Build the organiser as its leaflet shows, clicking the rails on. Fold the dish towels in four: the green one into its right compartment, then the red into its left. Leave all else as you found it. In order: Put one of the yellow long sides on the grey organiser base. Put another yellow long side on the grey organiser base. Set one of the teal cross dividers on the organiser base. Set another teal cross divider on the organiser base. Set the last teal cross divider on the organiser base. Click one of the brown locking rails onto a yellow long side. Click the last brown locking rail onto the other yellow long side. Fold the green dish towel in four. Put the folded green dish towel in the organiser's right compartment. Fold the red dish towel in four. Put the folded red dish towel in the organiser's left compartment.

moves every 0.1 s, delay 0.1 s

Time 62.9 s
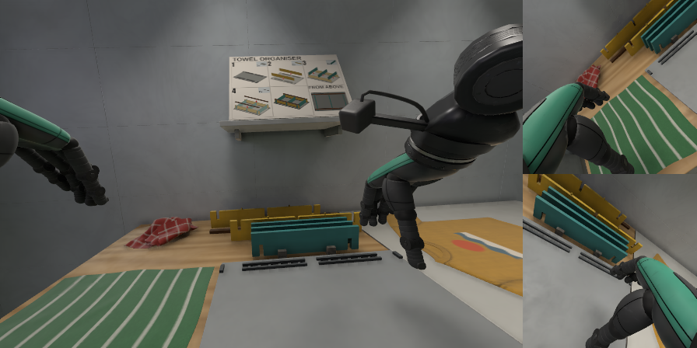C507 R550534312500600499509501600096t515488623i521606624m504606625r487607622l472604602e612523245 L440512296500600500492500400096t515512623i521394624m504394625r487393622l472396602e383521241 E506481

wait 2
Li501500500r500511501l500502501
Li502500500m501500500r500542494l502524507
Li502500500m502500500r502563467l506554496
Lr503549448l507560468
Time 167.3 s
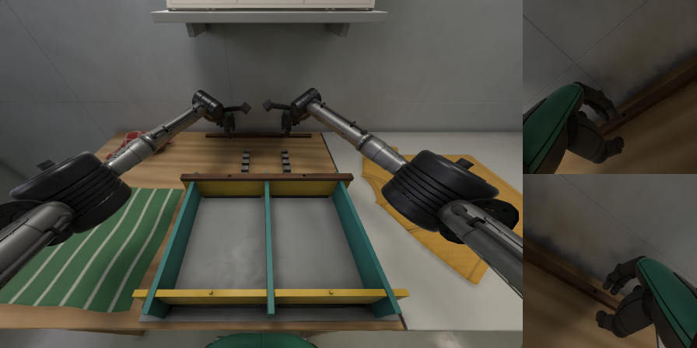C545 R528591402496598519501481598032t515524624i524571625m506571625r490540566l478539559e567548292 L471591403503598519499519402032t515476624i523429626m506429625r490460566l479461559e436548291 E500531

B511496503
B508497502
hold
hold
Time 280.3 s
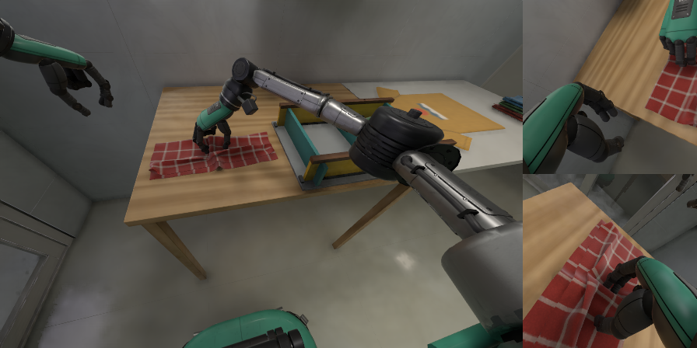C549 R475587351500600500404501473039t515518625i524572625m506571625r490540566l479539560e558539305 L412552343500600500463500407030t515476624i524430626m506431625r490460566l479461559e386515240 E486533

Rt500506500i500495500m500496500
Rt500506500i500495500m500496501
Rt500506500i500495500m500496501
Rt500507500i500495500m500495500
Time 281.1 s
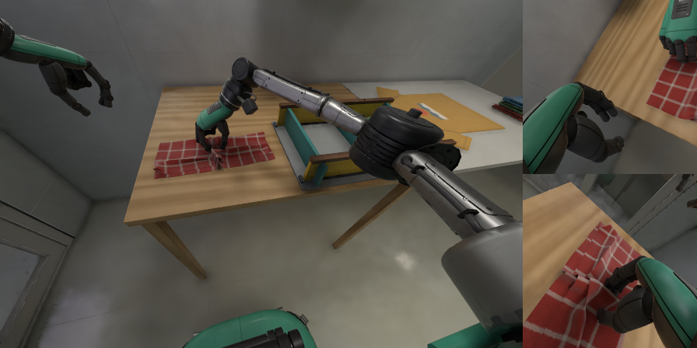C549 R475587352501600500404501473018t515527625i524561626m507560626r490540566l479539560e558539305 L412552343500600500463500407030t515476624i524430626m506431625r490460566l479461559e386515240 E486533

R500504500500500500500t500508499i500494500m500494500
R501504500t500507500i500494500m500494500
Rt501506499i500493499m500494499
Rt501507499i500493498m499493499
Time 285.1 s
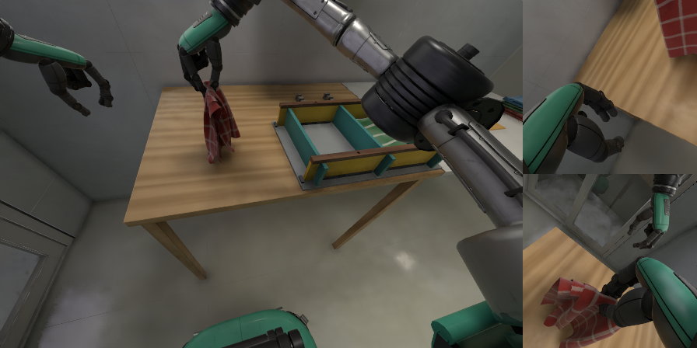C549 R476544351501600500404501474001t514535625i524551626m506552626r490543556l478542551e554519305 L412552343500600500463500407030t515476624i524430626m506431625r490460566l479461559e387515240 E486533

hold
hold
hold
hold
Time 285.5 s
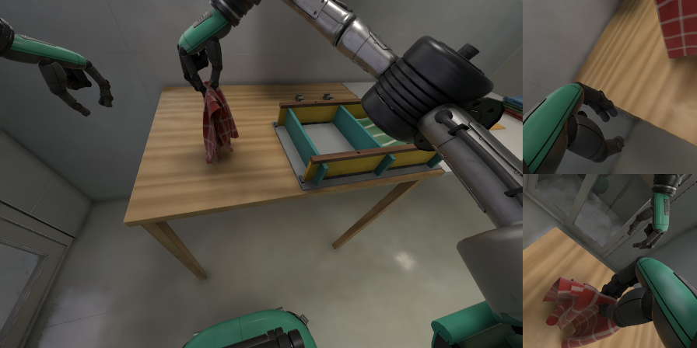C549 R476544351501600500404501474001t514535625i524551626m506552626r490543556l478542551e554519305 L412552343500600500463500407030t515476624i524430626m506431625r490460566l479461559e387515240 E486533

hold
hold
hold
hold
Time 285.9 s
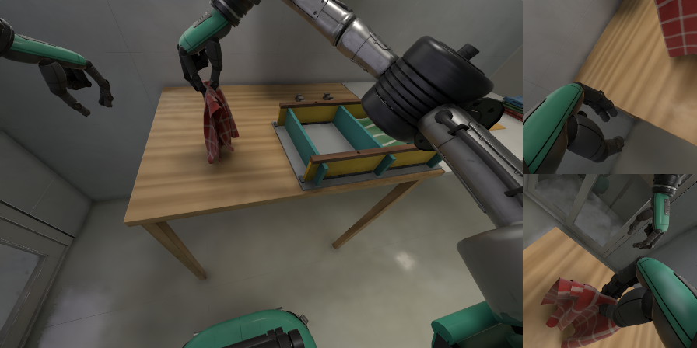C549 R476544351501600500404501474001t514535625i524551626m506552626r490543556l478542551e554519305 L412552343500600500463500407030t515476624i524430626m506431625r490460566l479461559e387515240 E486533

hold
hold
hold
hold
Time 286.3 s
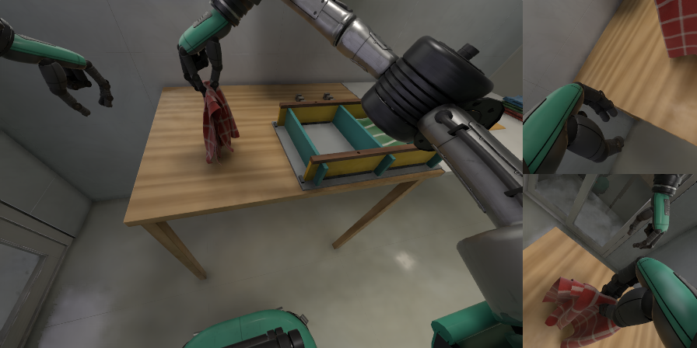C549 R476544351501600500404501474001t514535625i524551626m506552626r490543556l478542551e554519305 L412552343500600500463500407030t515476624i524430626m506431625r490460566l479461559e387515240 E486533

hold
hold
hold
hold
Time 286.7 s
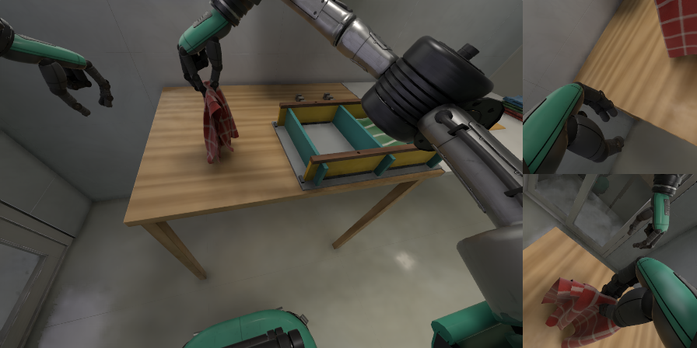C549 R476544351501600500404501474001t514535625i524551626m506552626r490543556l478542551e554519305 L412552343500600500463500407030t515476624i524430626m506431625r490460566l479461559e387515240 E486533

hold
R506495496500504500500
R513491492500508500500
R521486487500513500500e540495498
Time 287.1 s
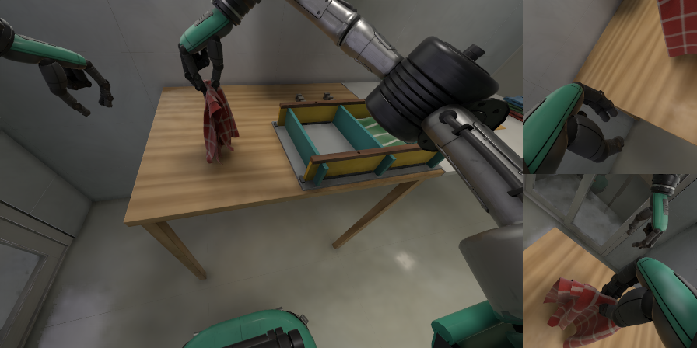C549 R477543350501600500403501477001t514535625i524551626m506552626r490543556l478542551e556519305 L412553343501600500463500407030t515476624i524430626m506431625r490460566l479461559e387515240 E486533

R526482484500517501500
R529480481500519501500
R529480481500519500500
R528480481500519500500
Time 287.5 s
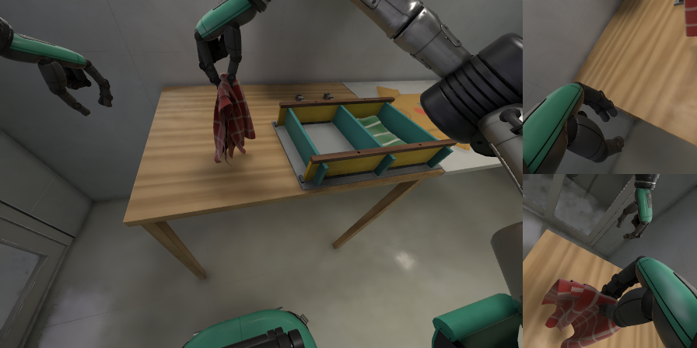C549 R488536344501600501400501501001t514535625i524551626m506552626r490543556l478542551e574517303 L412552343501600500463500407030t515476624i524430626m506431625r490460566l479461559e386514240 E486533

R528481482499519500500
R528481482499519501500
R529481482499519500500
R529483483500519500500
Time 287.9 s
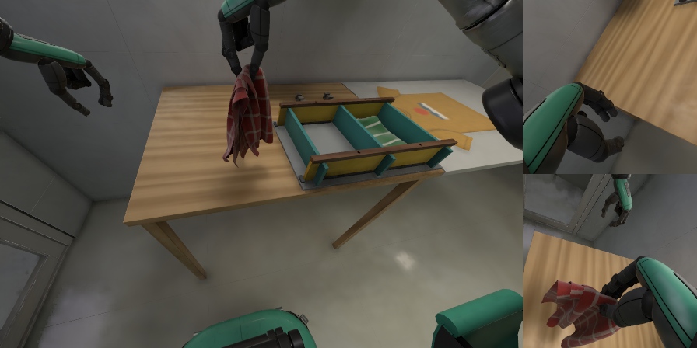C549 R499528336500600500404500528001t513535625i524551626m506552626r490543556l478542551e589515298 L412552343501600500463500407030t515476624i524430626m506431625r490460566l479461559e387514240 E486533

R530485484500519500500e528492481
R535487483499519500500e530494478
R540488482499519500500e531497475
R545491483500519500500
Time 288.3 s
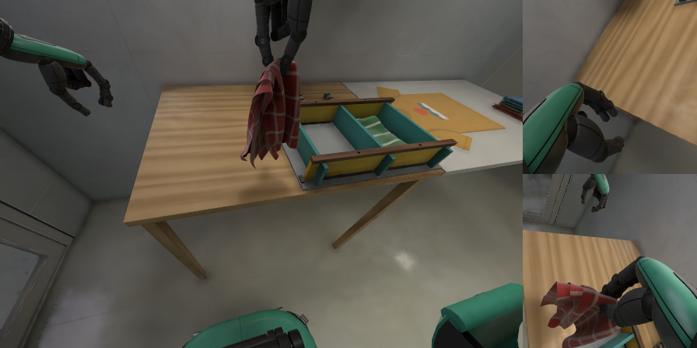C549 R513522329500600500416500554001t513535625i524551626m506552626r490543556l478542551e602512289 L412552343501600500463500407030t515476624i524430626m506431625r490460566l479461559e387515240 E486533

R549495483500519499500
R552498484499519499500
R553499485499518500500
R554499485499518500500
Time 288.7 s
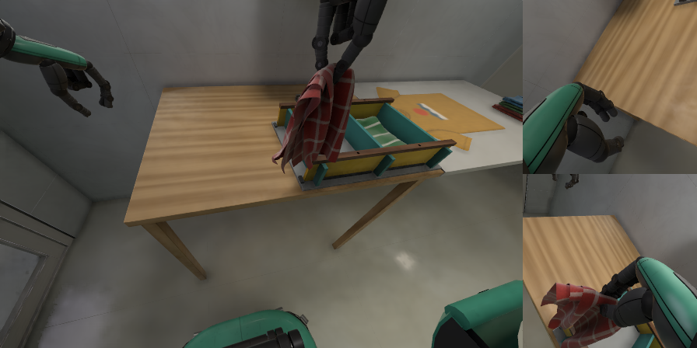C549 R533521322500600500434499575001t513536625i524551626m506552626r490543556l478542551e615515277 L412553343501600500463500407030t515476624i524430626m506431625r490460566l479461559e387515240 E486533

R554499484499518499500
R553500485499519499500
R552501485500519499500
R550504486500519499500
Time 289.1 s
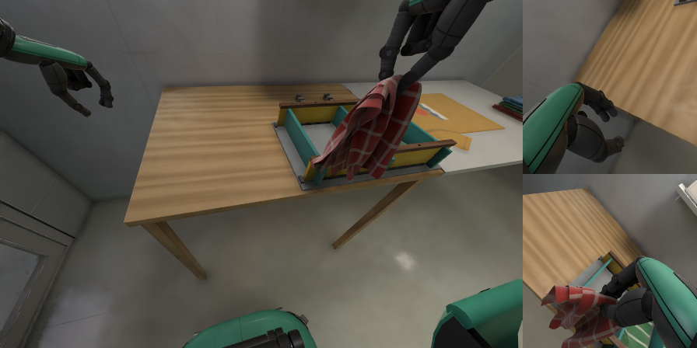C549 R555521316499600500456500590001t513536625i524551626m506552626r490543556l478542551e626521261 L412553343501600500463500407030t515476624i524430626m506431625r490460566l479461559e386515240 E486533

R545508488499518499500
R535522493499512499500e509518468
R523536499500506499500
R510545508501502500500
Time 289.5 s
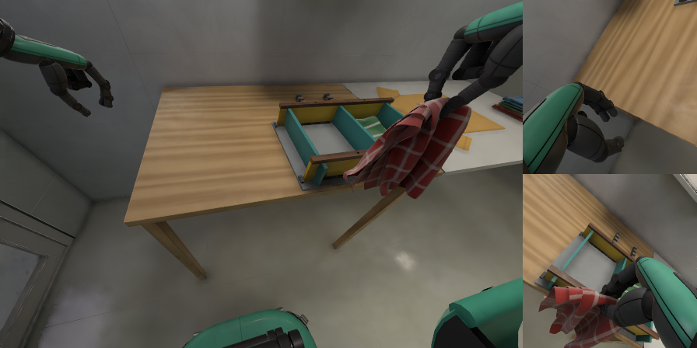C549 R572527312500600500476500597001t512536625i524551626m506552626r490543556l478542551e631527245 L412552343501600500463500407030t515476624i524430626m506431625r490460566l479461559e386514240 E486533

R500546517502501500500
R493537527505500501500
R491526534509500502500
R490517539511500503500
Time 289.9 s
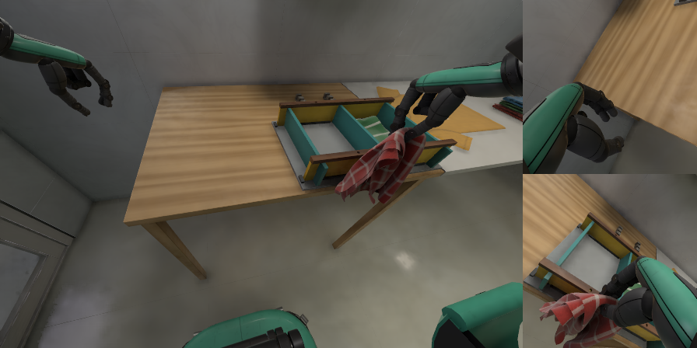C549 R572544320499600505477495597001t512536625i524550625m506552626r490543556l478542551e632531237 L412552343500600500463500407030t515476624i524430626m506431625r490460566l479461559e386515240 E486533

R490514540512500503500
R490512538510500502500
R491511535507500502500
R491510534506500502500
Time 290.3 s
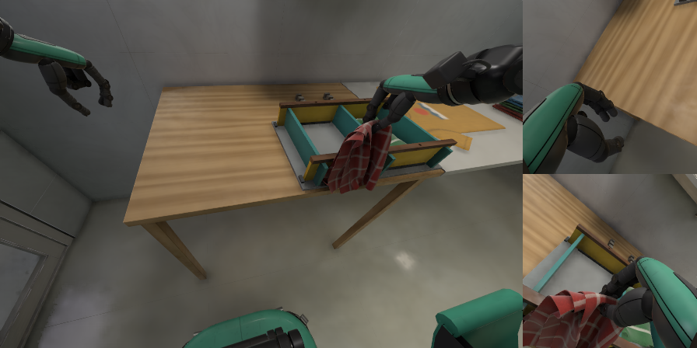C549 R568550336496598518478481596001t512536625i524550625m506552626r490543556l478542551e631529242 L412552343500600500463500407030t515476624i524430626m506431625r490460566l479461559e386514240 E486533

R492511535507500501500
R492510535507500501500
R492511534506500501500
R491511533506500502500
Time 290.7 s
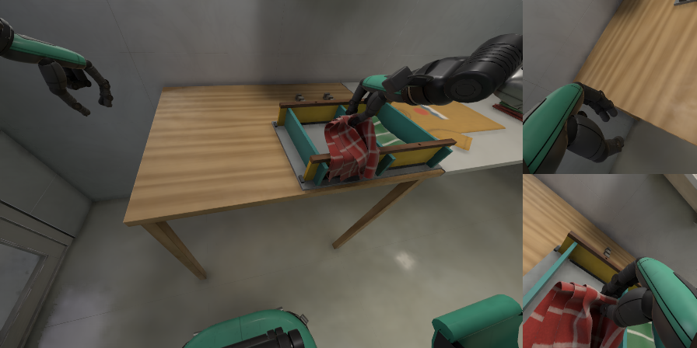C549 R565555351494596526478474594001t512536625i524551626m506553627r490543556l478542551e630528251 L412552343500600500463500407030t515476624i524430626m506431625r490460566l479461559e386514240 E486533

R491513533506500502500
R492515530505500501500
R493517527
R494520523502500500500
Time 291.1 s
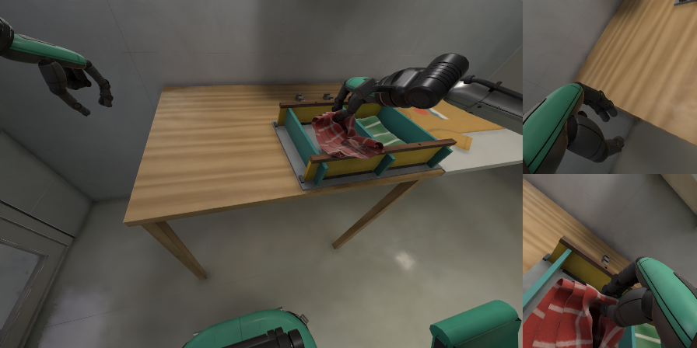C549 R562561363493595532479467592001t512536625i524550625m506553626r490543556l478542551e627528260 L412552343500600500463500407030t515476624i524430626m506431625r490460566l479461559e386514240 E486533

R494521521e492499518
R495522519e492499516
R495521518e492500515
R496524517
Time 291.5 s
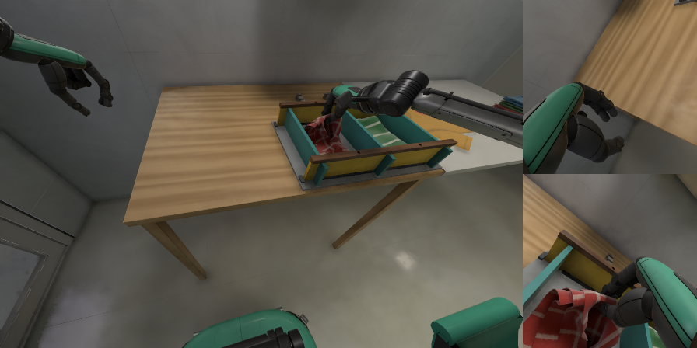C549 R560570372493594533479466592001t512536625i524550625m506553626r490543556l478542551e623528267 L412552343500600500463500407030t515476624i524430626m506431625r490460566l479461559e387514240 E486533

R496522517
R497518514
R497513511
Rt503510497i499498499m500497497r500499502l500499501
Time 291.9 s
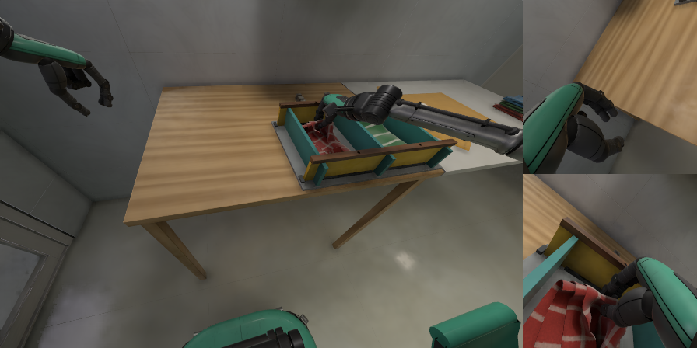C549 R558579379493594533479467592001t512536625i524551626m506553627r490543556l478542551e619529273 L412552343500600500463500407030t515476624i524430626m506431625r490460566l479461559e386514240 E486533

Rt503500498i500508500m500506498r500499504l501498505
R500499500t503493499i500514500m500512499r500498508l500499506
Rt502491500i500514500m500511500l501499507
R500500500i500508500r500499505
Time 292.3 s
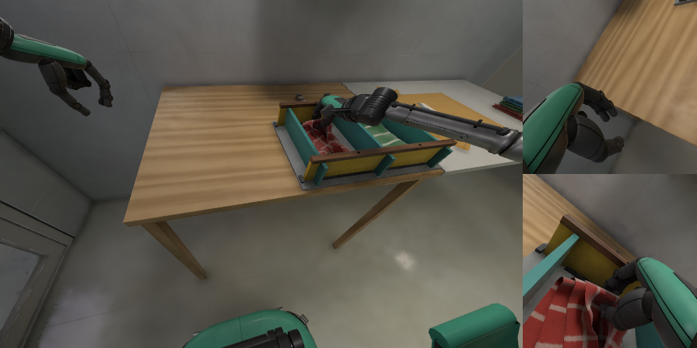C549 R558580380493594533479466592013t515533624i524561625m506561625r490541562l478540556e619530275 L412552343500600500463500407030t515476624i524430626m506431625r490460566l479461559e386515240 E486533

hold
Rt500499500
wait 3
R500493499
R501484498
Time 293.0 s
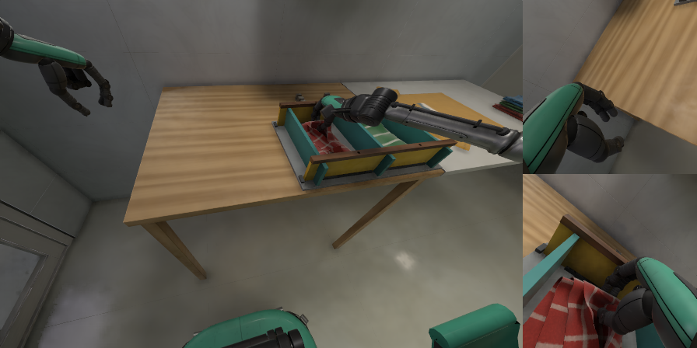C549 R558580380493594533479466592023t515528624i524566625m506566626r490540566l479539559e619530275 L412552343500600500463500407030t515476624i524430626m506431625r490460566l479461559e386514240 E486533

R501474496
R501468495
R502461495
R502456494
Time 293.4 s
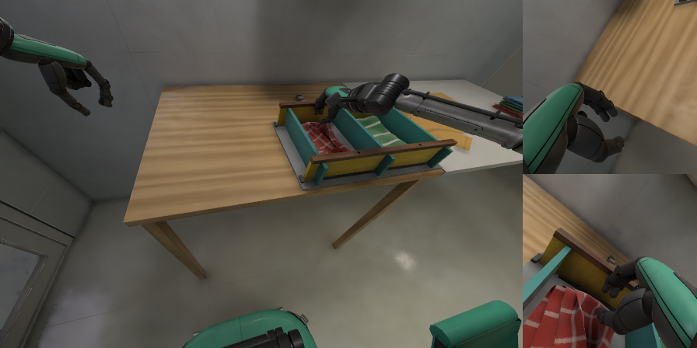C549 R558571378493594533479466592023t515528624i524566625m506566626r490540566l479539559e620528273 L412552343500600500463500407030t515476624i524430626m506431625r490460566l479461559e386515240 E486533

R503455489499500500500
R504457483497500500500t500497500i500503500m500503500
R506464478491500498500t500495500i500505500m500505500
R506472474485500497500t500498500i500502500m500502500
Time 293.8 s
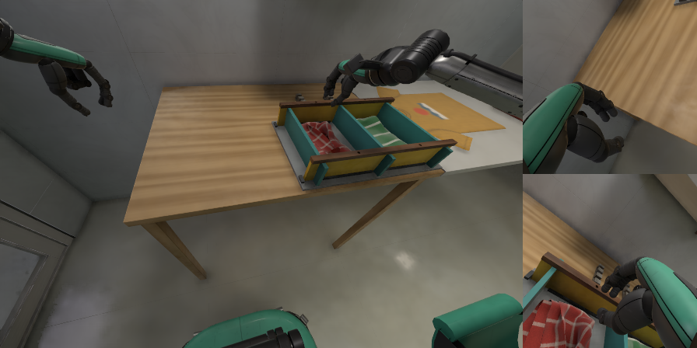C549 R560553374493595532479467592024t515527624i524566625m506567626r490540566l479539559e621525270 L412552343500600500463500407030t515476624i524430626m506431625r490460566l479461559e387514240 E486533

R507478470482500496500t500494500i500506500m500506500e500488501
R508482468483500496500t500497500i500502500m500502500
R507485472486500496500t500493500i500507500m500506500
R505490479489500497500
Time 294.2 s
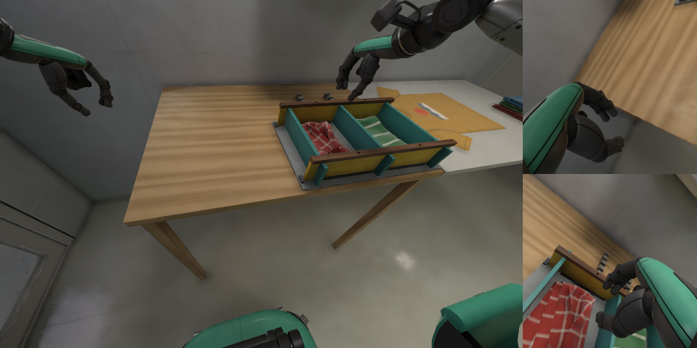C549 R563543361497599511478489597036t515522624i524572625m506572626r490540566l479539559e622521269 L412552343500600500463500407030t515476624i524430626m506431625r490460566l479461559e387515240 E486533

R502495489493500499500
hold
hold
hold
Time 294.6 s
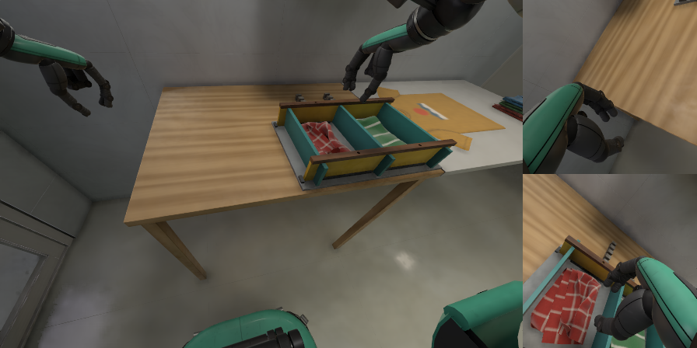C549 R564541355499600501478499597045t515517624i524577626m506576626r490540566l479539559e621520270 L412552343500600500463500407030t515476624i524430626m506431625r490460566l479461559e387515240 E486533

R497505508t500501500i500499500m500499500
R493512519t500503500i500497500m500497500
R488520531499500499500i500498500m500498499
R484526538t501507499i500497499m500497499r500500498l500500499
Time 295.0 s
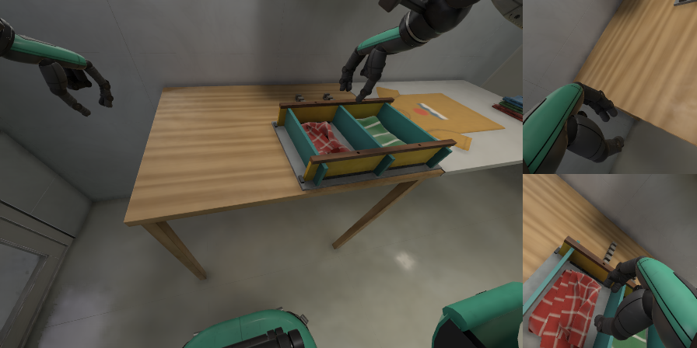C549 R563543359499600500478500598042t515518624i524576626m506575626r490540566l479539559e620520272 L412552343500600500463500407030t515476624i524430626m506431625r490460566l479461559e386515240 E486533

R484531535t500504500i500495500m500496500r500500501l500499500
R488533528t500501500i500498500m500499500r500500501e485502518
R493533518t500505500i499497500m500497500r500500499l500500499e493504508
R497533510t500499500i500499500m500499500r500501500l500501500e497506504
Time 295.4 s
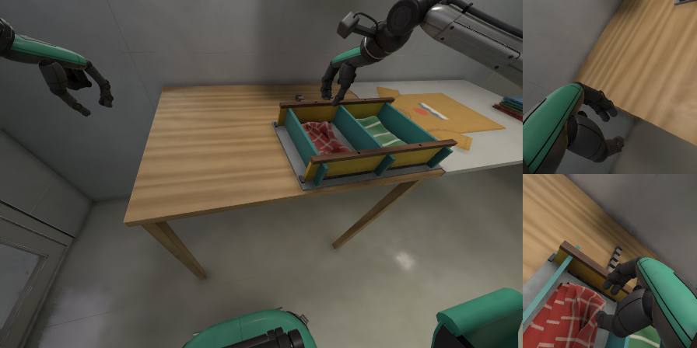C549 R557555373500600499478502597033t515523624i524571625m506571625r490540566l479539559e612520282 L412552343500600500463500407030t515476624i524430626m506431625r490460566l479461559e387514240 E486533

R499534505t500503500i500497500m500497500r500500499
R499533504t500498500i501500500m500500501r500500501l500500501
R499526503m500501500
R499519502i500501500m500501500
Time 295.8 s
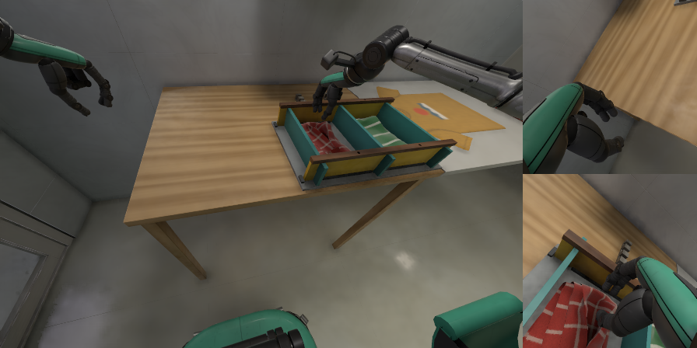C549 R556569376500600499478501598030t515525624i524569625m506569625r490540565l479540559e611524284 L412552343500600500463500407030t515476624i524430626m506431625r490460566l479461559e386514240 E486533

R500510501
hold
hold
R500499499500499500500
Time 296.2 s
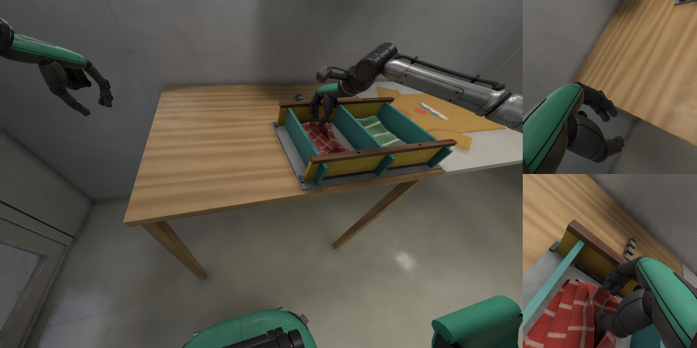C549 R556574377500600500478500598032t515523624i524570625m506570625r490540566l478539560e611525284 L412552343500600500463500407030t515476624i524430626m506431625r490460566l479461559e386515240 E486533

hold
R500499500500500500500
R500501500
R500508500
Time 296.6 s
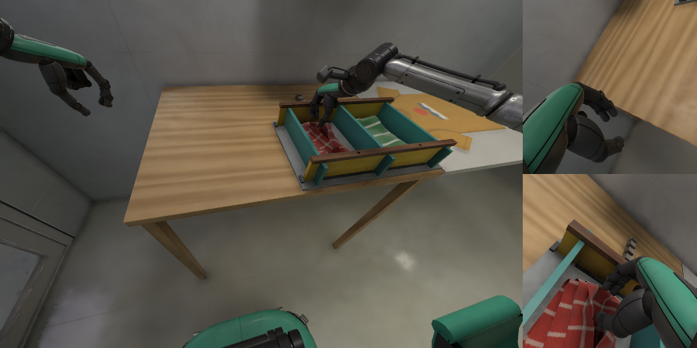C549 R556574377500600500477500597032t515523624i524570625m506570625r490540566l478539560e611525284 L412552343500600500463500407030t515476624i524430626m506431625r490460566l479461559e386515240 E486533

R499516500
R500519500
R499514500
R500507500
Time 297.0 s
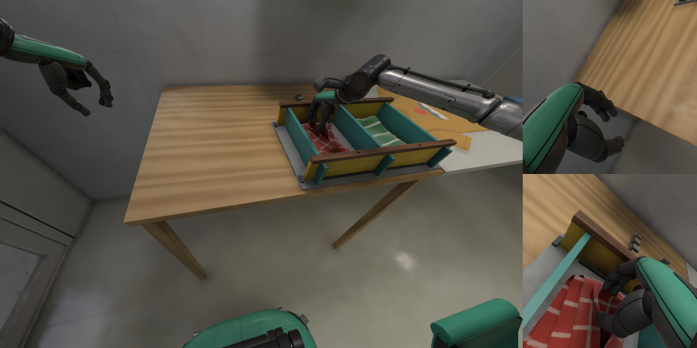C549 R556580377500600500477500597032t515523624i524570625m506570625r490540566l478539560e611527284 L412552343500600500463500407030t515476624i524430626m506431625r490460566l479461559e386515240 E486533

R500505500
R500504500
R500504499t500500501
R500504500
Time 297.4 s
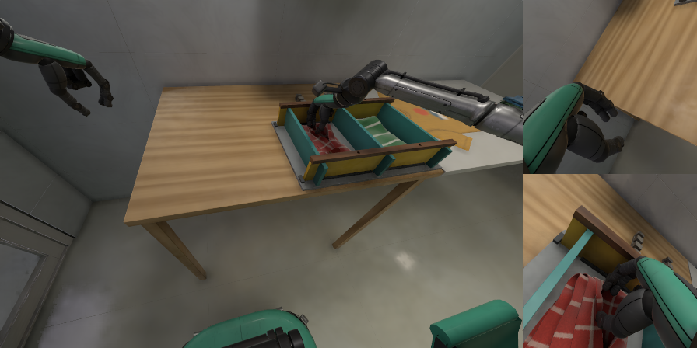C549 R555582377500600500477500597033t515523624i524570625m506570625r490540566l478539560e611527284 L412552343500600500463500407030t515476624i524430626m506431625r490460566l479461559e386515240 E486533

R500503500
Rt500502500
hold
hold
hold
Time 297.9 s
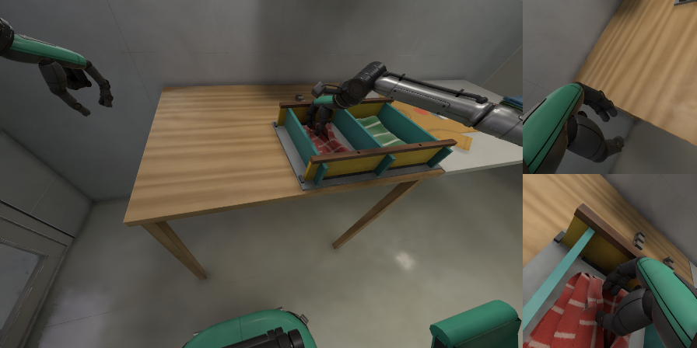C549 R555583377500600500477500597032t515523625i524570625m506570625r490540566l478539560e611528284 L412552343500600500463500407030t515476624i524430626m506431625r490460566l479461559e386515240 E486533

hold
R500501500
R500501500499500500500t500504499i500498500m500497500
R500502500t500506499i500496500m500495500
Ri500495500m500495500
R500502500i500495500m500495500
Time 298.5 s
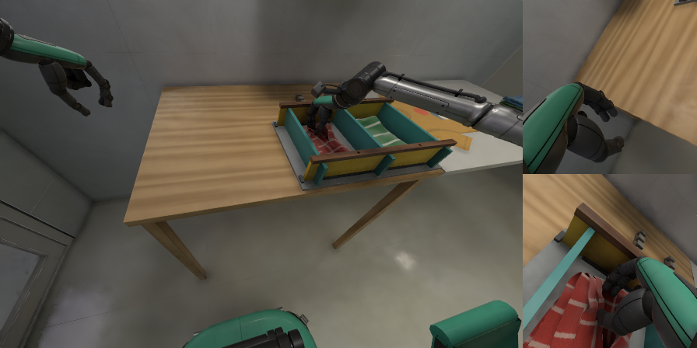C549 R555583377500600499477501597027t515527624i524569625m506568625r490540566l478539560e610528285 L412552343500600500463500407030t515476624i524430626m506431625r490460566l479461559e386515240 E486533

Rt500503500i500495500m500495500
Ri500495500m500495500
R500502499t499503500i500495500m500495500
Rt499503500i500495500m500495500
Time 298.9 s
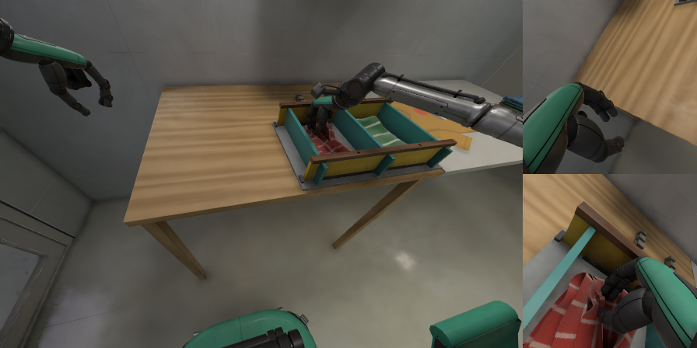C549 R555583377500600499477501597017t516530624i524563625m506561625r490540566l478539560e610528285 L412552343500600500463500407030t515476624i524430626m506431625r490460566l479461559e387515240 E486533

R501502500t500503500i500495500m500495500
Rt500504500i500494500m500495500
R501503500t500504500i500494500m500495500
Rt499505500i500493500m500494500
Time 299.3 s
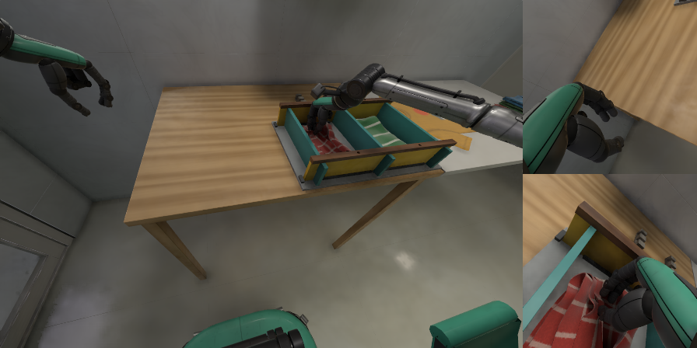C549 R555584377500600499477501597009t516532624i524557626m506555626r490540566l478539560e610528285 L412552343500600500463500407030t515476624i524430626m506431625r490460566l479461559e387515240 E486533

Rt499506500i499493499m500494500
Rt500507499i499493498m500494499
Rt500508499
Rt500506498
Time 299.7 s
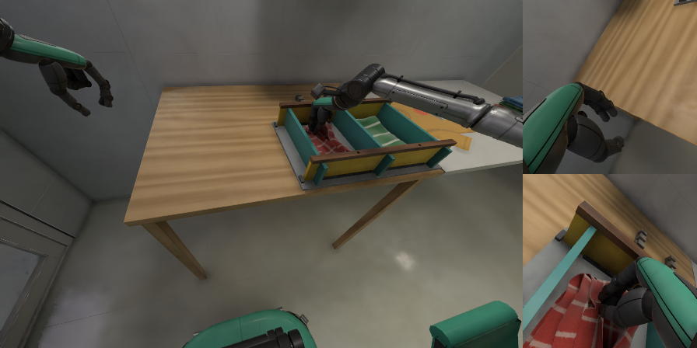C549 R555584377500600499477501597000t515535625i524550626m506548626r490540566l478539560e610528285 L412552343500600500463500407030t515476624i524430626m506431625r490460566l479461559e387515240 E486533

Rt500510497i499496499m500497498r500500498l501500498
Rt501514495i498494498m499495497r500500497
R500503501r500500497l501500497
Rr500500497
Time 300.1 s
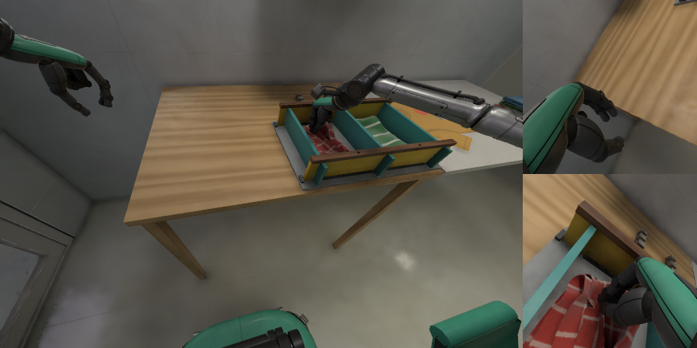C549 R555584377500600499477501597000t515539624i523546624m506546624r490540564l479539558e610528285 L412552343500600500463500407030t515476624i524430626m506431625r490460566l479461559e387515240 E486533

Rr500500497l501500498
Rr500500497l500500498
Rr500500497l500500498
R500499500l500500498
